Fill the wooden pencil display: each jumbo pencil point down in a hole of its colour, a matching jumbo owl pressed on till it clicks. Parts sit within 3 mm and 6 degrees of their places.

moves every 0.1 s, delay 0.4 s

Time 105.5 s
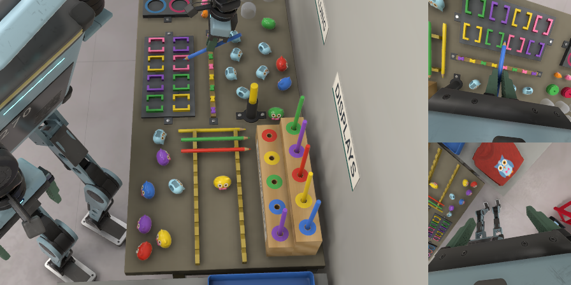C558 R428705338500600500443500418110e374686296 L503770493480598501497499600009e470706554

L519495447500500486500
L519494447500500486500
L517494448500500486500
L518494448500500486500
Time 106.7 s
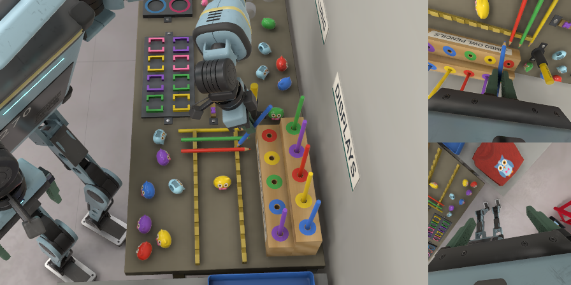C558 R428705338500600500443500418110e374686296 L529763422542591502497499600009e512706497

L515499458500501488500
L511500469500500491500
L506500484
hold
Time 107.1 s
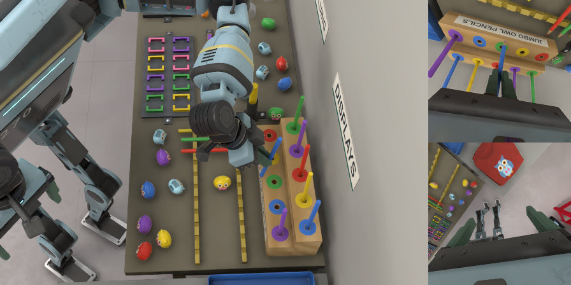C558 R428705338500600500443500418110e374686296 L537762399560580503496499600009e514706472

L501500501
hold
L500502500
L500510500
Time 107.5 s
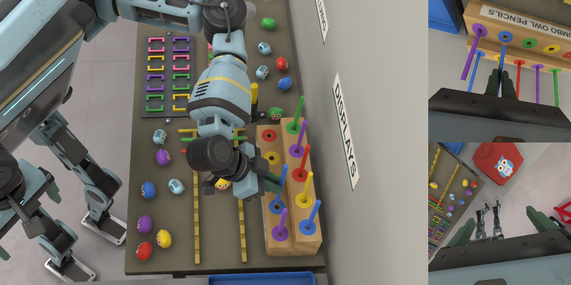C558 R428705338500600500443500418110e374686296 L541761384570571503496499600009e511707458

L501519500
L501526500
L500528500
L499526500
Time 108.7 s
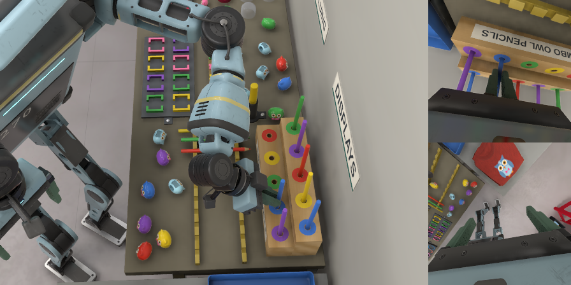C558 R428705338500600500443500418110e374686296 L542778384570571503496500600010e510716456

L476500501490490500500
L469501508479479499500
L468503517468468499500
L474504528464463499500
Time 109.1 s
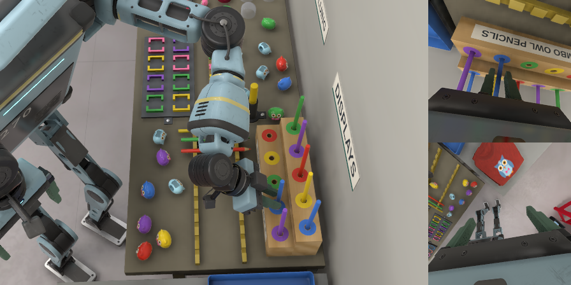C558 R428705338500600500443500418110e374686296 L541778384570571503496500600021e510716456

L481504535463463499500
L485505537463463499500
L486506537463463499500
L486506537463463499500
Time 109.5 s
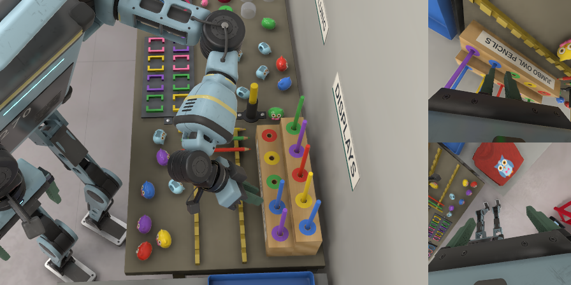C558 R428705338500600500443500418110e374686296 L531778387570571503473523594021e510722459

L486505538463462499500
L486505538464462499500
L486505537464463499500
L486505536465464499500e488513535
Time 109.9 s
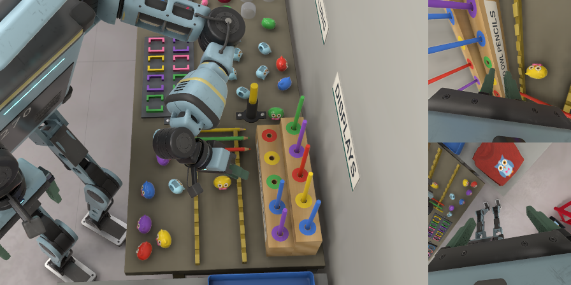C558 R428705338500600500443500418110e374686296 L521780404570571502432567530021e509733474

L487505534466466499500e494498531
L488506531468468499500e500488526
L489509529470469499500e503483521
L491511524472471499500e506479514
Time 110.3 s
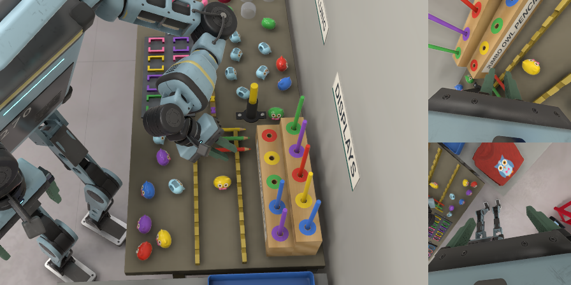C558 R428705338500600500443500418110e374686296 L516782419570571503435566461021e504745491

L494516515475475500500e508480503
L497517507481481500500e507486497
L499509503491490500500e504493496
hold
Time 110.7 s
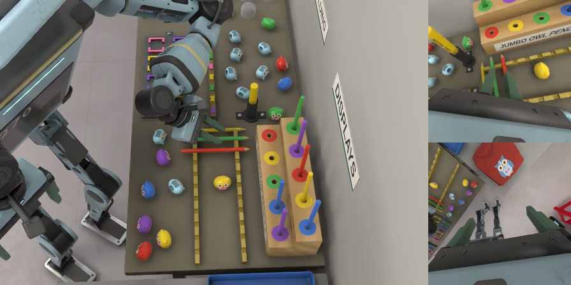C558 R428705338500600500443500418110e374686296 L509785435571571503476528407021e503741503

L500501500
hold
L500503499
L499510499e503496493
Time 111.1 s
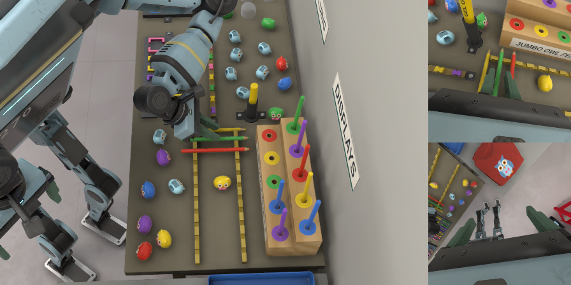C558 R428705338500600500443500418110e374686296 L507791439571570503503501400021e506735503

L499516500e506492489
L501517501e506492489
L500514500e504495491
L500507500e502497495
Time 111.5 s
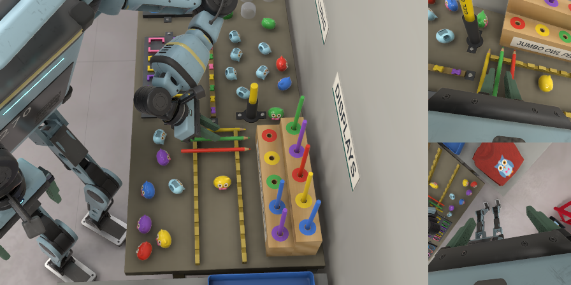C558 R428705338500600500443500418110e374686296 L507792439571571503503501400021e506735503

L500503500500500500486
hold
hold
hold
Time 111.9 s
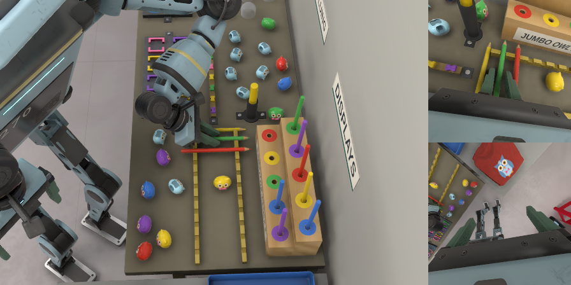C558 R428705338500600500443500418110e374686296 L507798439571571503503501400021e508732498

L500495500502502500500
L500485500507507501500
L502475498515515501500
L505469494526526501500
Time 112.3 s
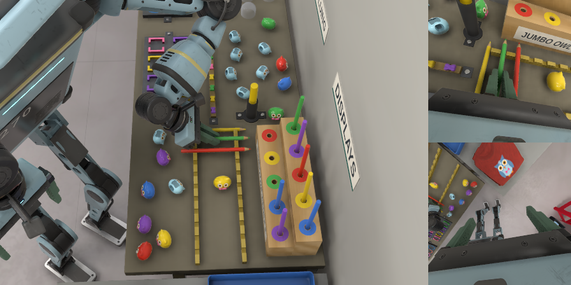C558 R428705338500600500443500418110e374686296 L507799439571571503503501400009e508732497

L510468489534534501500e510462486
L516471483536536501500e509459480
L520476479537537501500
L521479477537537501500
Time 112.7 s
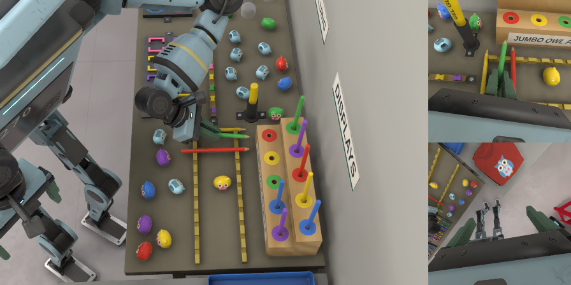C558 R428705338500600500443500418110e374686296 L508793439570571503491513401009e509727498

L522480476536536501500
L522481476536537501500e499464479
L522480476537537501500e497463478
L522480476537537501500e495466479
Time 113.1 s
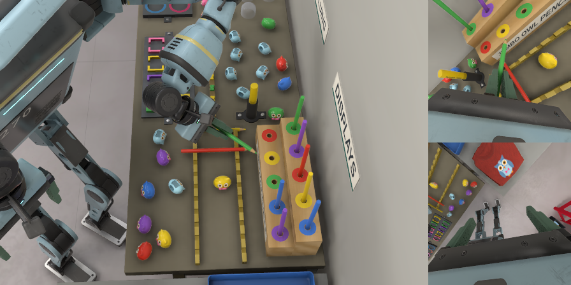C558 R428705338500600500443500418110e374686296 L515779431570571503441561447009e513711490

L522481476536537501500e494469480
L523483476537537501500
L523486475537537501500
L523488474536536501500
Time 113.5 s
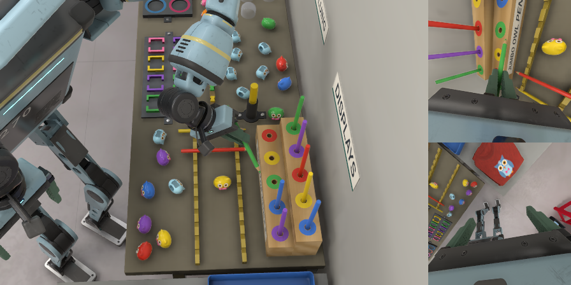C558 R428705338500600500443500418110e374686296 L525770420570571503430568523009e513695481

L522492475533533501500
L519495480527528501500e499503489
L514498486520520500500e505516499
L507500494510510500500
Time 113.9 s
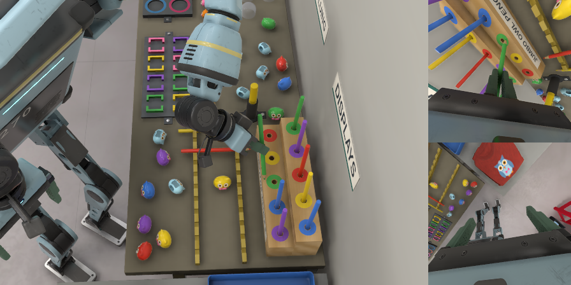C558 R428705338500600500443500418110e374686296 L536763409570571503461535585009e510683472

hold
L499500499500501500500
hold
hold
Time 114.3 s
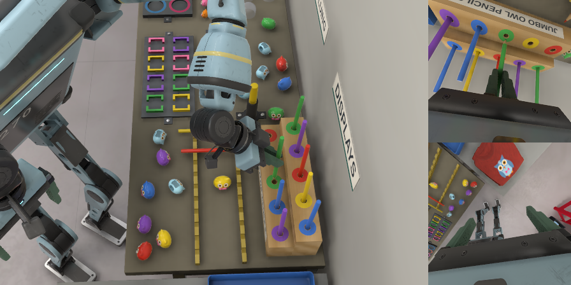C558 R428705338500600500443500418110e374686296 L543762401570571503495500600009e509683466

L500510500e504511500
L500520500e506523501
L500526500e505524498
L500527500
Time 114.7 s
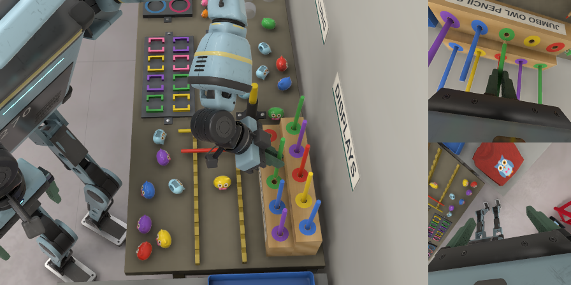C558 R428705338500600500443500418110e374686296 L543762401570571502497500600009e509683466

L500524500
L499524501
L500512499
L500504500500500500512
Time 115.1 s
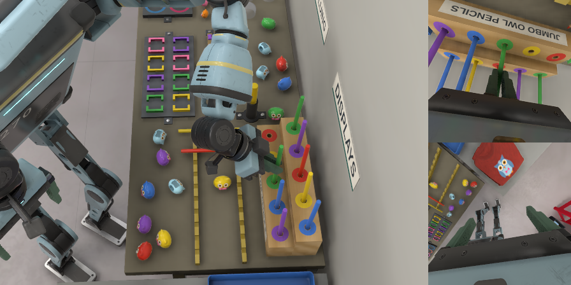C558 R428705338500600500443500418110e374686296 L543770401571571503497500600009e511691466

L500500500
hold
hold
L498500500499499500500
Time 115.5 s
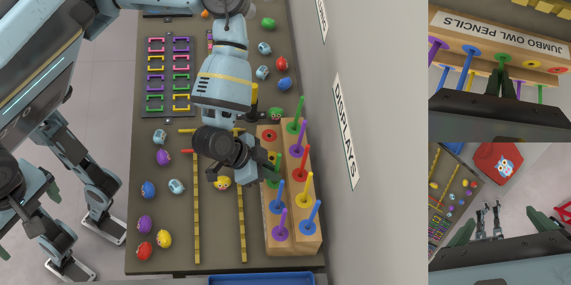C558 R428705338500600500443500418110e373686296 L543778401571571503497499600009e512696464

L488500500496496501500
L477501501490490501500
L470501506479478502500
L468502513469467503500
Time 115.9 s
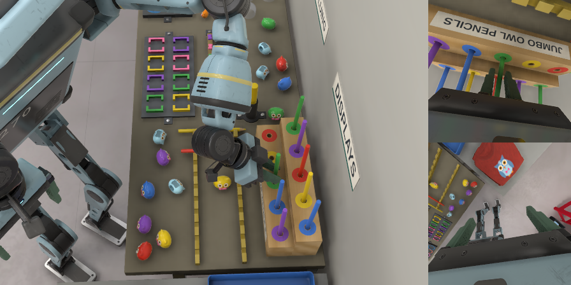C558 R428705338500600500443500418110e373686296 L543778401571571503497500600021e512696463

L473502522465463503500
L478503529465461503500e505516532
L482503532466460504500e503516535
L483503533467460504500e500519536
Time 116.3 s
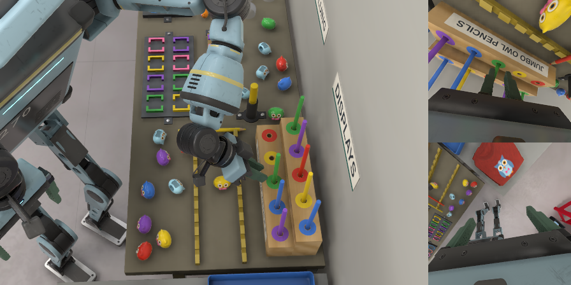C558 R428705338500600500443500418110e373686296 L532778403568573503472523593021e512699465

L483502533467459503500e498519538
L483504533468459503500e496519537
L483504533469458504500e494518537
L483503533469457504500e491516537
